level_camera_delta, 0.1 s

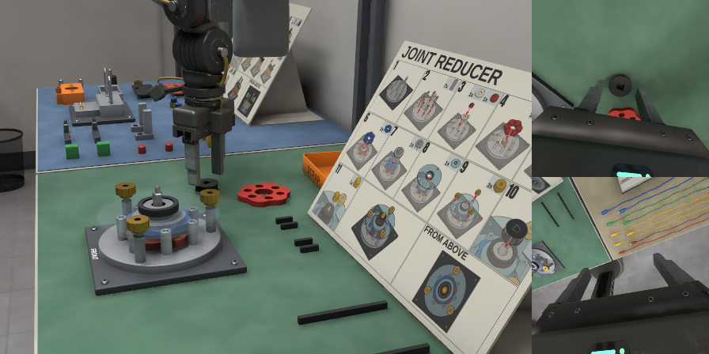R -11 28 308, 0 100 0, 16 0 -99, 110. L -99 364 1027, 0 100 0, 53 0 85, 56. Base. Camera 398, 0 34 94, 100 -1 0

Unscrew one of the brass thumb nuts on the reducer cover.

R500500500 L501458495499503500500 B500500500
